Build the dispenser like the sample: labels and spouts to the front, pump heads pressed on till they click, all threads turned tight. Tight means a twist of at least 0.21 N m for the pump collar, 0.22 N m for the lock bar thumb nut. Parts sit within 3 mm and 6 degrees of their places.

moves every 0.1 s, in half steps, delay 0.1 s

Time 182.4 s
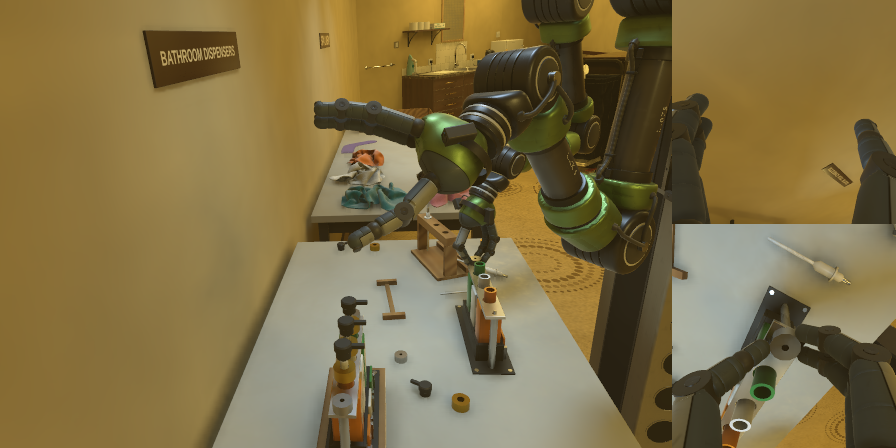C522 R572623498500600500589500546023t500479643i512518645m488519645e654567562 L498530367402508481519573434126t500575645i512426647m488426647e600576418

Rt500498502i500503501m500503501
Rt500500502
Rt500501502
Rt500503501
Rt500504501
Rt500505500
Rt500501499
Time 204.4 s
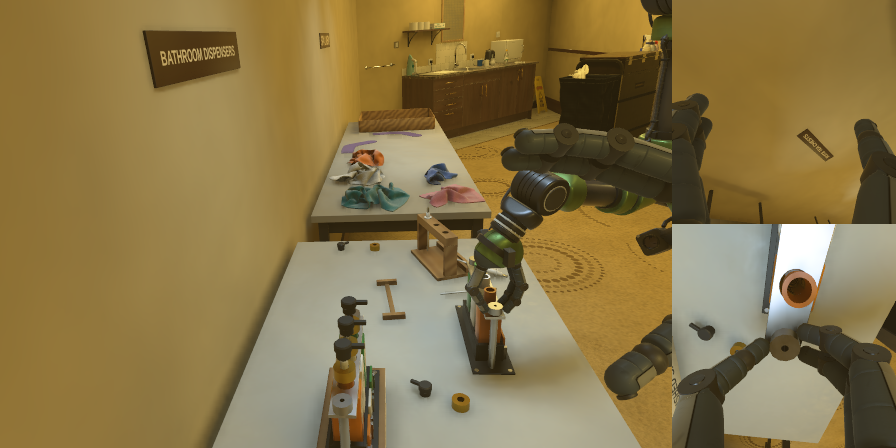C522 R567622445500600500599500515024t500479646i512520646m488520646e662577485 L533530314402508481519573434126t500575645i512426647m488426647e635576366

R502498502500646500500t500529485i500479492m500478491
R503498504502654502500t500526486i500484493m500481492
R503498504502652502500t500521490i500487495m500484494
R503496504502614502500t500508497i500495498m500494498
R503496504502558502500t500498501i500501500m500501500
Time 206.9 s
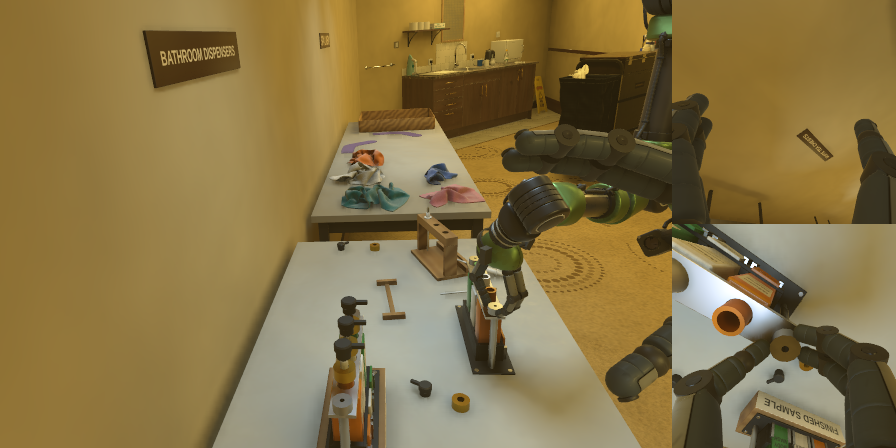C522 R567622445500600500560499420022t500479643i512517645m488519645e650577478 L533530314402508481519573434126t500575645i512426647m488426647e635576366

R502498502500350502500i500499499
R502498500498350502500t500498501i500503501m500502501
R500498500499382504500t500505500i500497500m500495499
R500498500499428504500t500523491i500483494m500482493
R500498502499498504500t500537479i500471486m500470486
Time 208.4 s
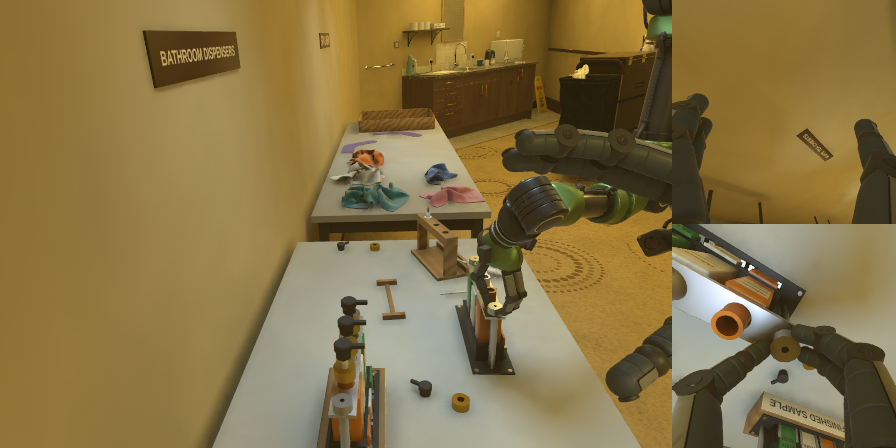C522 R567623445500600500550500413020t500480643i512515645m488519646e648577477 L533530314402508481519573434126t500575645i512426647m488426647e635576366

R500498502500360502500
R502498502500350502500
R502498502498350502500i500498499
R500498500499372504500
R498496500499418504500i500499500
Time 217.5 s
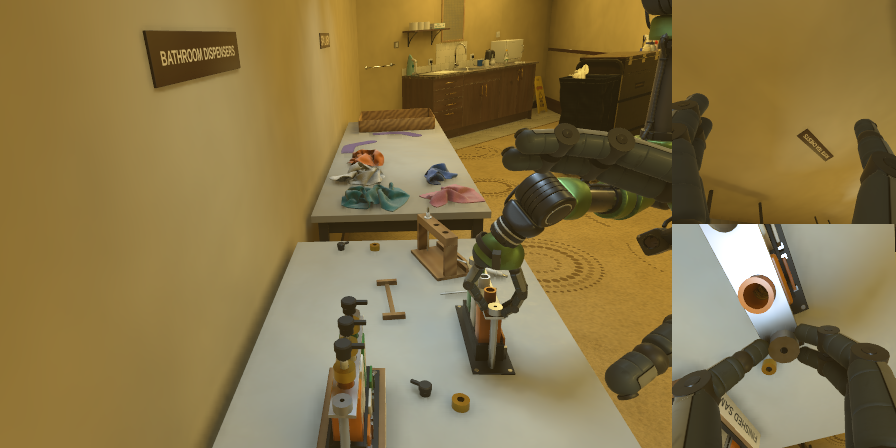C522 R567623445502600500596498472023t500478643i512518645m488518645e658577483 L533530315402508481519573434126t500575645i512426647m488426647e635576366

R498496498497434506500
R500496500499472504500
hold
hold
hold
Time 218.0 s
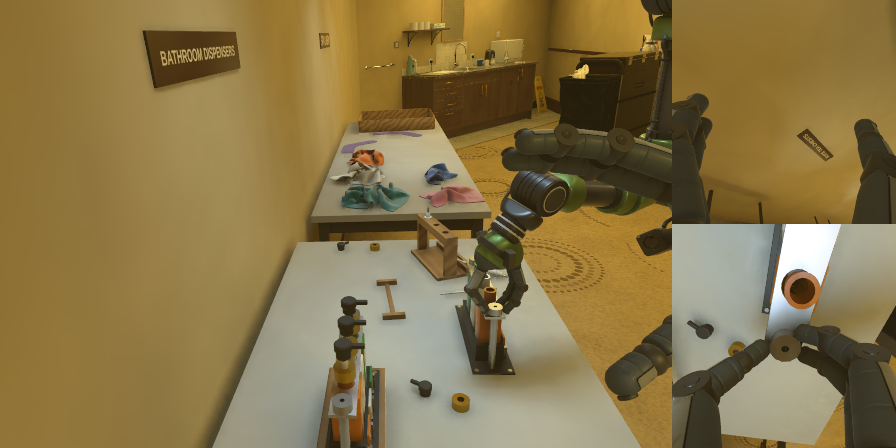C522 R567623445500600500598500521022t500479642i512518645m488519646e662577485 L533530314402508481519573434126t500575645i512426647m488426647e635576366

Rt500499503i500500502m500502501
R500498500498508500500
R502498502500546498500t500500502
R502500502500592498500t500503501
R502500502500628498500t500514495i500488496m500488496
R500498500500646502500t500527487i500477490m500477491
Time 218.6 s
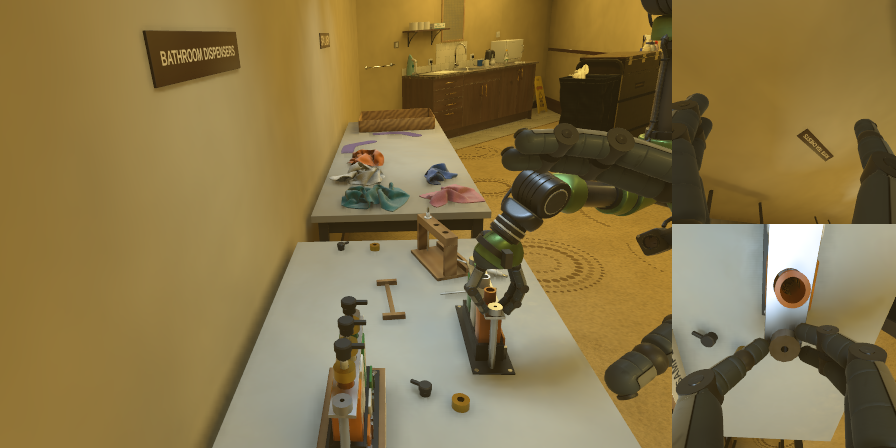C522 R567623445501600500600499501024t500478645i512518647m488520647e661577484 L533530314402508481519573434126t500575645i512426647m488426647e635576366

R500498500500654502500t500530483i500476488m500476489
R500496500502650502500t500520491i500484494m500484494
R500496500502612502500t500507498i500494498m500494498
R500496500502558502500t500498501i500501500m500501500
R498496500500482500500t500497501i500502500m500502500
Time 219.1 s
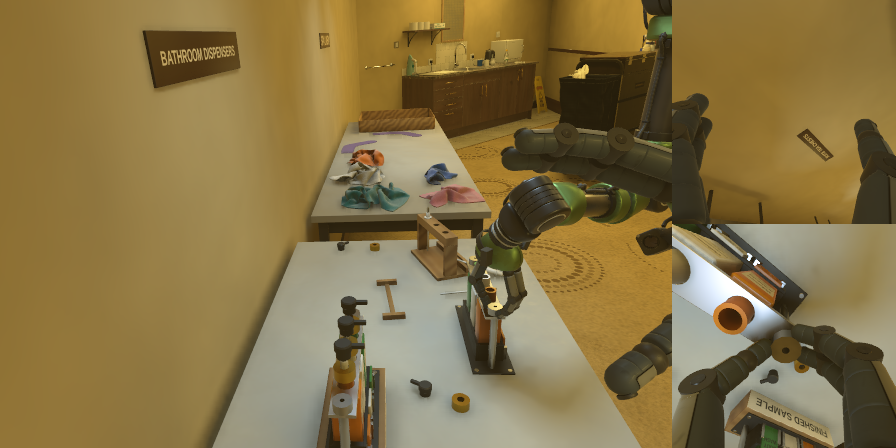C522 R567623445500600499555499416018t500482644i512515646m488518646e649577477 L533530314402508481519573434126t500575645i512426647m488426647e635576366

R498498500500416500500t500496500i500503500m500503500
R500498500500372500500
R502498502500352502500
R502498502500350502500t500500499
R502498502498354502500t500500501i500499500m500500501
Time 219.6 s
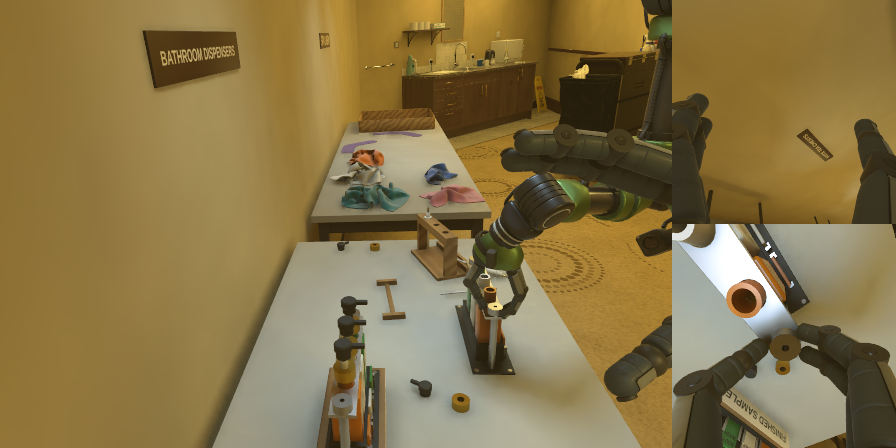C522 R567623445501600500588499452026t500477645i512519646m488521646e655577481 L533530314402508481519573434126t500575645i512426647m488426647e635576366

R500498500499390504500t500503501m500497501
hold
R500498500498506502500t500501500m500499500
R502498502498570500500t500508497i500493498m500494498
R502500502500616500500t500516493i500486495m500487495
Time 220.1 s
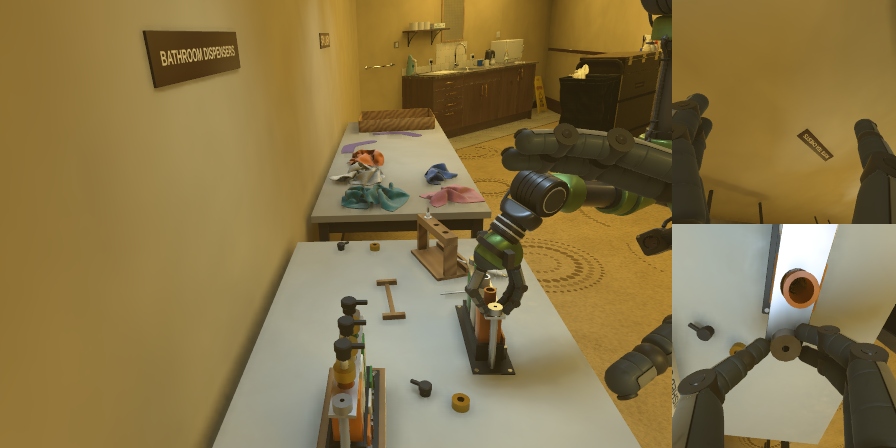C522 R567623445500600500599500517023t500479645i512519646m488520647e662577484 L533530314402508481519573434126t500575645i512426647m488426647e635576366

R500498502500642500500t500519491i500485494m500485494
R500498502502652502500t500517492i500488495m500488495
R500496502502656502500t500517494i500487496m500487496
R500496502502628502500t500508498i500494498m500494498
Rt500499500i500499500m500499500
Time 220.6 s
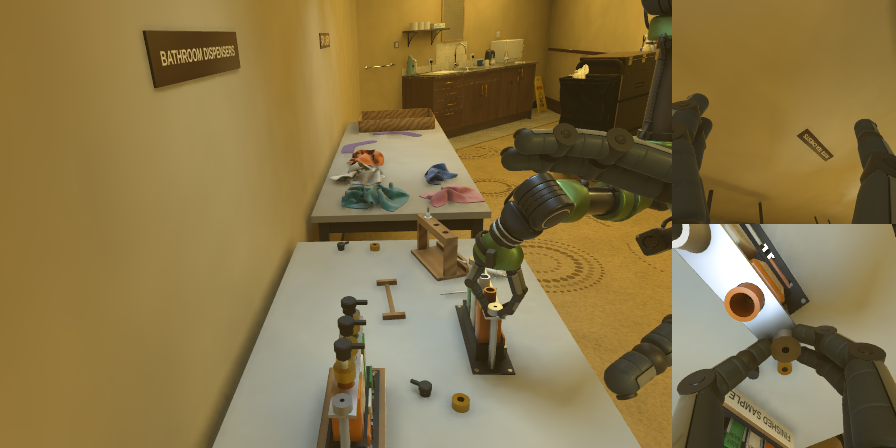C522 R567623445501600499573499432018t500482644i512516646m488517646e652577479 L533530314402508481519573434126t500575645i512426647m488426647e635576366

R500498502502506500500t500498500i500501500m500501500
R500498500500434500500t500497500i500502500m500502500
R500498502500384500500
R502498502500356502500
R502498502500350502500
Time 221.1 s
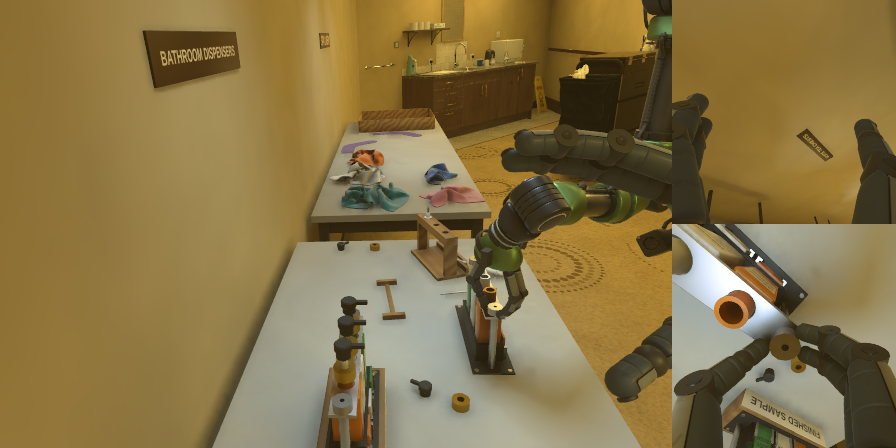C522 R567623445501600499572498431024t500478644i512519646m488519646e652577479 L533530314402508481519573434126t500575645i512426647m488426647e635576366

R502498502499352504500t500501500
R500498500499378504500t500502501i500499500m500498500
R498496500499422504500t500500501m500499500
R498498500498484502500t500514495i500489496m500489496
R500498502500552500500t500526487i500479491m500479491
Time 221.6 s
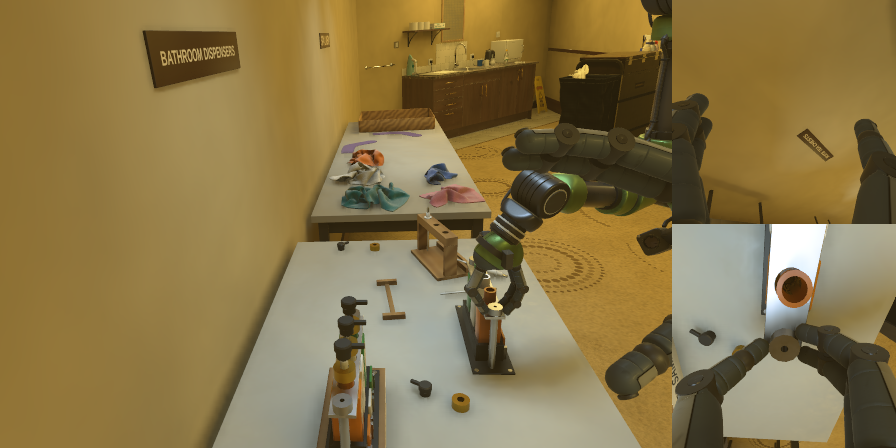C522 R567623445501600500599499516024t500478645i512519646m488519646e661577484 L533530314402508481519573434126t500575645i512426647m488426647e635576366

R502500502500606500500t500521490i500482493m500481493
R502498502500638500500
R502498502500650502500t500521490i500482493m500480492
R502498502502656502500t500524488i500481492m500479491
R502496502502640502500t500515494i500488496m500487495
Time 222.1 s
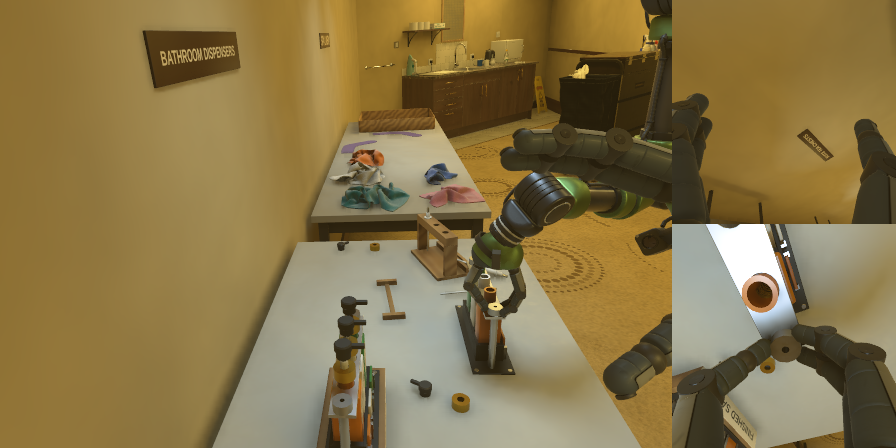C522 R567623445501600499589498455017t500482643i512515645m488517645e656577482 L533530315402508481519573434126t500575645i512426647m488426647e635576366

R500496502504594501500t500502499i500498499m500498499
R500496500502530502500t500499500i500501500m500501500
R500498500502454500500t500497500i500502500m500502500
R500498500500398500500
R500498502500364500500
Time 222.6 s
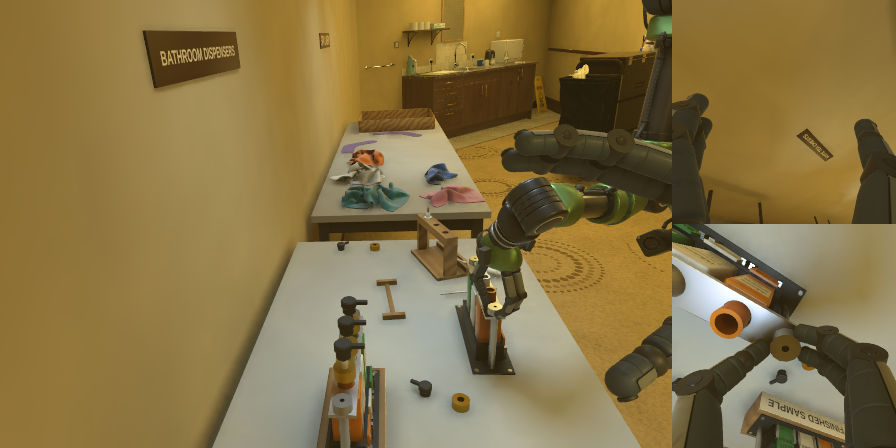C522 R567623445500600499555499416022t500479644i512518646m488519646e649577477 L533530314402508481519573434126t500575645i512426647m488426647e635576366

R502498502500352502500
R502498502499352504500t500501500
R500498502499366504500t500501502i500502501m500498501
R498498502499408504500t500496502m500501501
R498498502499462504500t500515495i500488496m500488496
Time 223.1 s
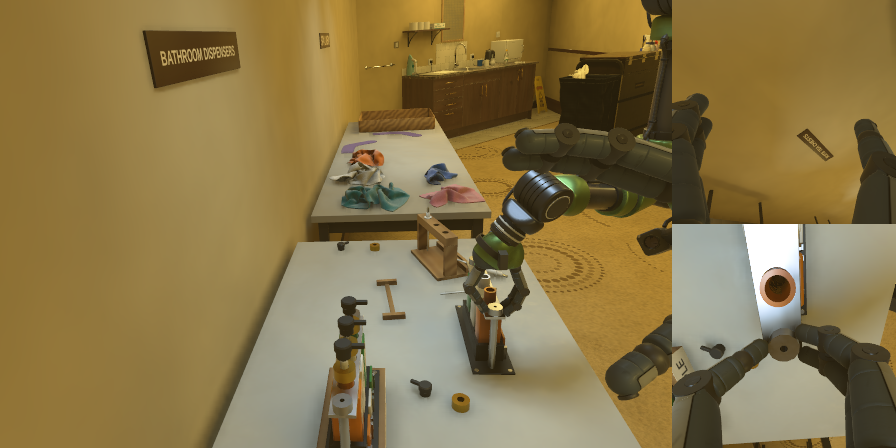C522 R567623445502600500600498500024t500478644i512519646m488519646e660577484 L533530314402508481519573434126t500575645i512426647m488426647e635576366

R500498502500532502500t500533483i500472488m500474488
R502500502500590500500t500536478i500469485m500469485
R502498502500630500500t500530483i500475488m500474488
R502498502500648500500t500526487i500478491m500477490
R502498502502654502500i500478490
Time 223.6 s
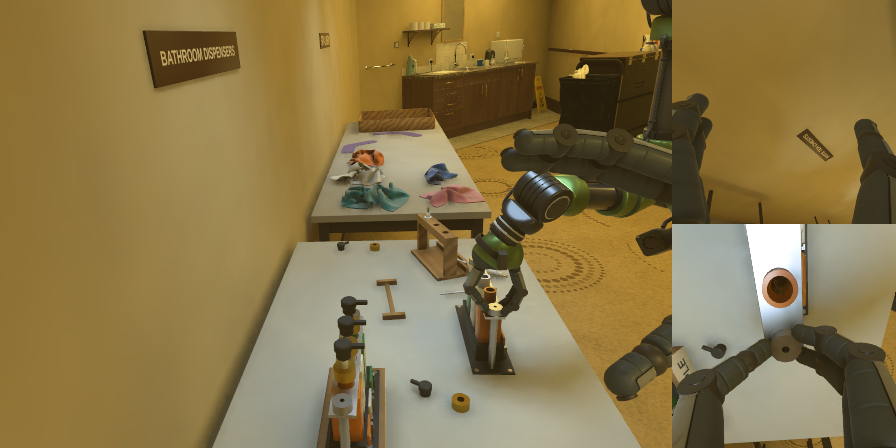C522 R567623445501600499598499481016t500482643i512515645m488517645e659577483 L533530314402508481519573434126t500575645i512426647m488426647e635576366

R502498502502648502500t500520491i500483493m500483493
R502496502502608502500t500507498i500494498m500494498
R500496502502554502500t500499500i500501500m500501500
R500498502502476500500t500498500i500502500m500502500
R500498502500412500500t500498500
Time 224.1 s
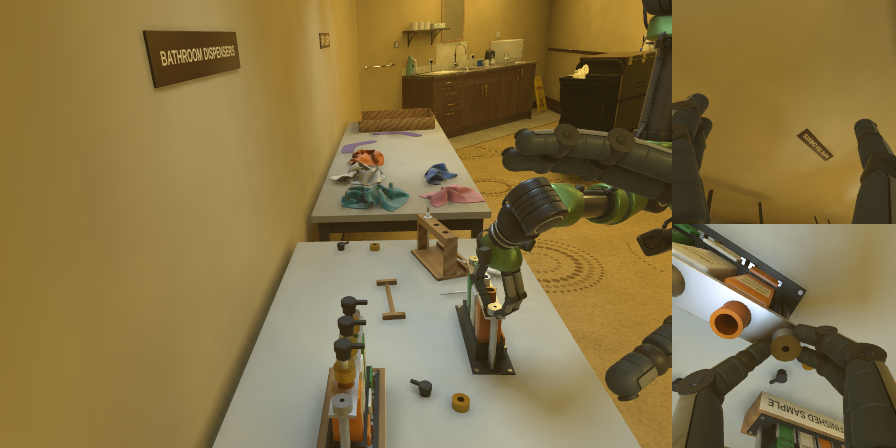C522 R567623445500600499549499413020t500481644i512517646m488518646e648577477 L533530314402508481519573434126t500575645i512426647m488426647e635576366

R500500502500368500500
R502500502500352502500
R502498502500352502500
R502498500499358504500t500499502i500499501m500500501
R500496500499394504500t500500501i500499500m500499500
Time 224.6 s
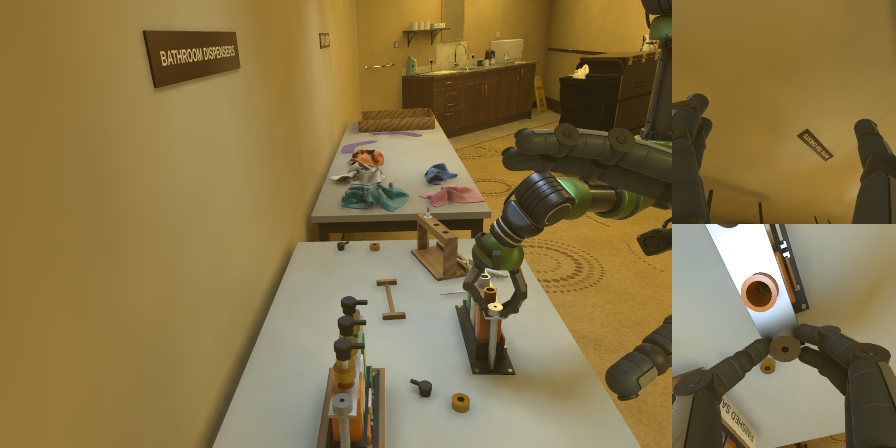C522 R567623445502600500597498474023t500479644i512519646m488519646e658577483 L533530314402508481519573434126t500575645i512426647m488426647e635576366

R498498500499442504500t500519493i500486495m500485495
R500498502500512502500t500535480i500472487m500471487
R502500502500576500500t500532482
R502498502500620500500t500525487i500477490m500478490
R502498502500644500500i500478490
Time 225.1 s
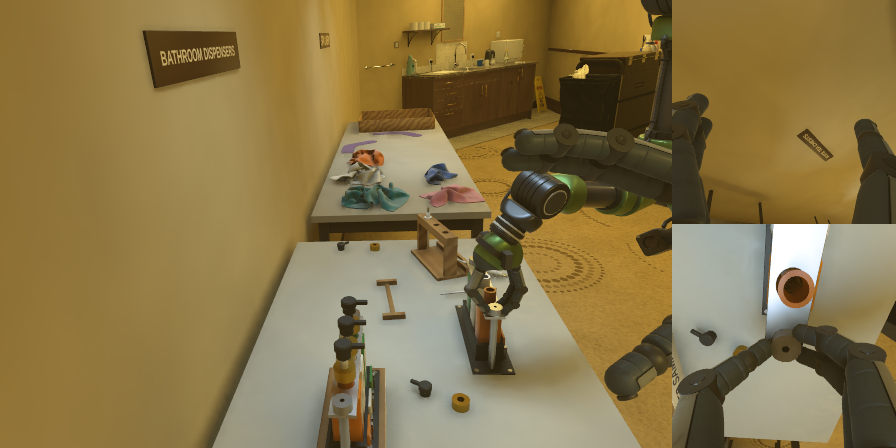C522 R567623445501600500600499505016t500482643i512516645m488516645e661577484 L533530314402508481519573434126t500575645i512426647m488426647e635576366

R502498502500654502500t500524488i500479491m500479491
R502498502502656502500t500521491i500482493m500482493
R500498502502624502500t500510496i500492497m500492497
Rt500499500i500501500m500501500
R500498502502498502500t500498500i500501500m500501500
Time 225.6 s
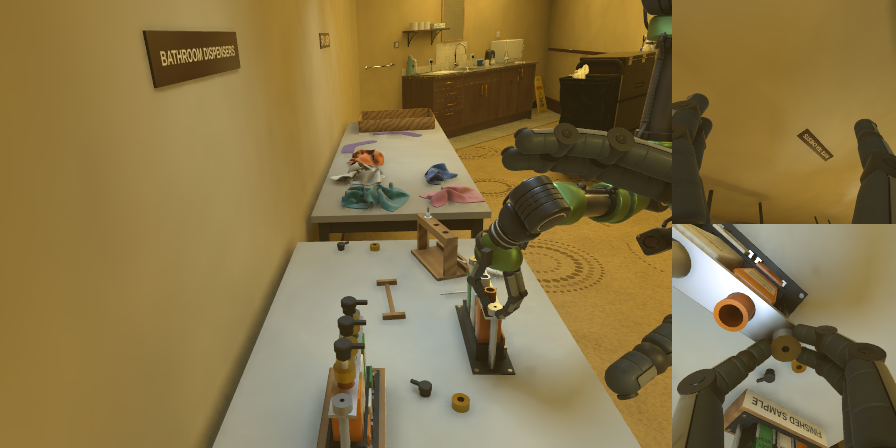C522 R567623445500600498557499418017t500482643i512516646m488517645e649577477 L533530314402508481519573434126t500575645i512426647m488426647e635576366

R500498502502428500500t500498500i500502500m500502500
R502498502500378500500
R502498502500356500500
R502498502500352502500
R500498502499354504500
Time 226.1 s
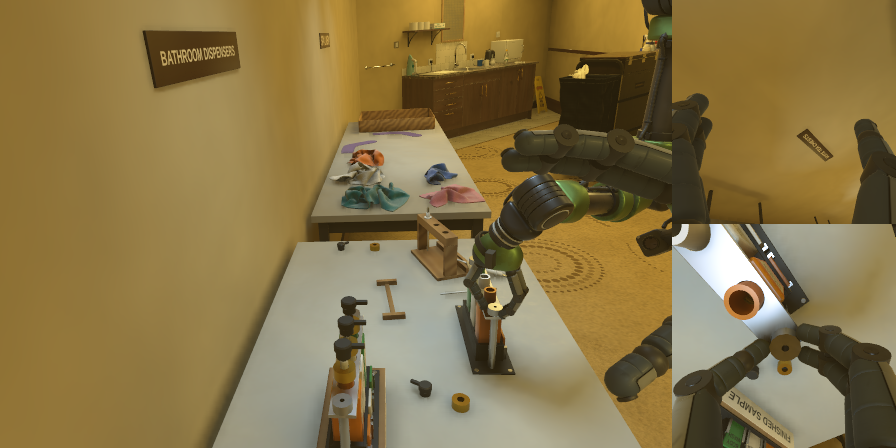C522 R567623445502600499586498449023t500479644i512519646m488519646e655577481 L533530314402508481519573434126t500575645i512426647m488426647e635576366

R500498500499380506500
R498496500499424504500
R500498500499466504500
R500498502
Rt500502500
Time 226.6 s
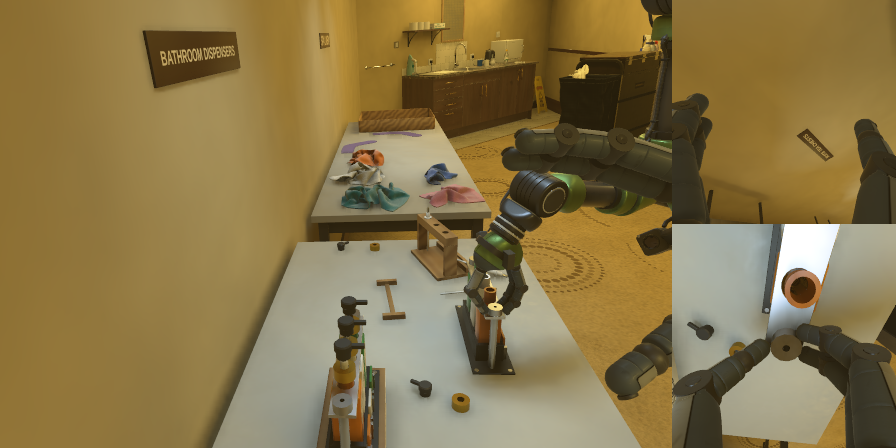C522 R567623445500600500598500521024t500479644i512520646m488520646e662577484 L533530314402508481519573434126t500575645i512426647m488426647e635576366

hold
Rt500500502i500501501m500502501
Rt500496502m500501501
R502498502500508500500t500513495i500488496m500488496
R505498503502542498500t500531484i500473489m500473489
R504498501500582498500t500536477i500469484m500468484
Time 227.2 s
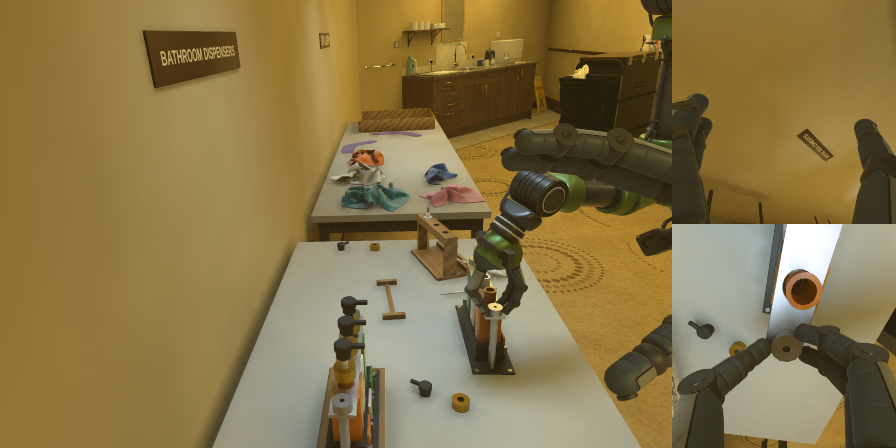C522 R567623445500600499598500519019t500482644i512517645m488519646e662577485 L533530314402508481519573434126t500575645i512426647m488426647e635576366

R504498501500614498500t500532481i500475488m500472487
R502498502500630500500t500529484i500479490m500475489
R502496502502634502500t500527487i500480492m500476490
R502496500502636502500t500525488i500481492m500478491
R502498500502636502500t500524489i500482493
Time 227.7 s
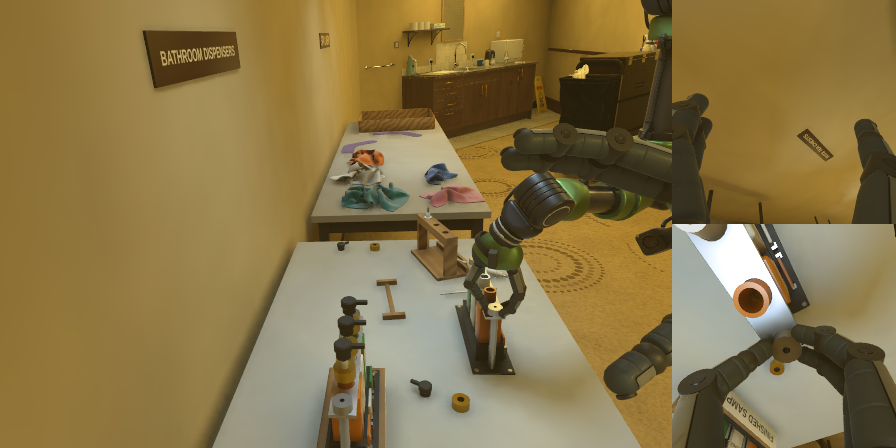C522 R567623445501600499582499443016t500483643i512515645m488518646e655577481 L533530315402508481519573434126t500575645i512426647m488426647e635576366

R502498500502630502500t500518493i500487495m500484494
R500496500502592500500t500506498i500495499m500494499
R500498500502544500500t500499500i500501500m500501500
R498498502502478500500t500498500i500502500m500502500
R498498502500424500500i500502499m500502499
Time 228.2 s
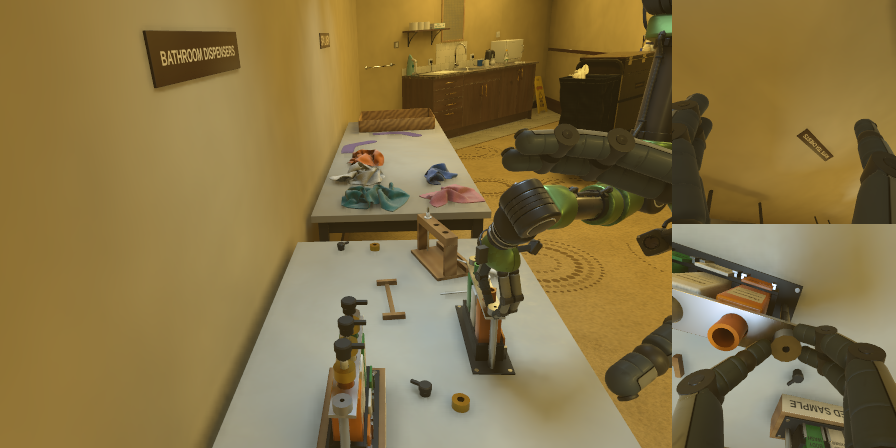C522 R567623445500600500530499405020t500480644i512517646m488519646e645576475 L533530314402508481519573434126t500575645i512426647m488426647e635576366

R500498500500388500500
R502498502500372500500m500501500
R502498502500368502500t500500499
R502498502498366502500i500499500
R502498500498366502500
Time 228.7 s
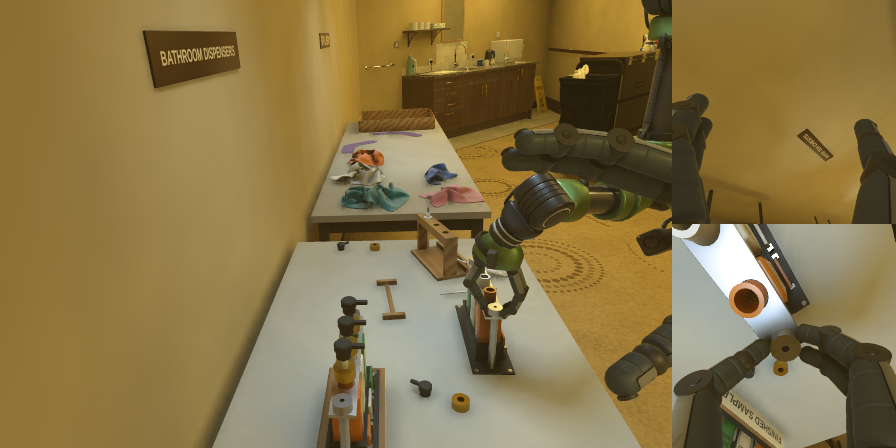C522 R567623445502600500589499454024t500479643i512519645m488521646e654577480 L533530314402508481519573434126t500575645i512426647m488426647e635576366

R500498500499374504500t500495502i500499501m500497500
R498498500499410504500t500504500i500497500m500495499
R500498502499458504500t500523491i500483493m500482493
R500498502500524502500t500538479i500471486m500471486
R503500504500578500500t500536477i500469483m500470484
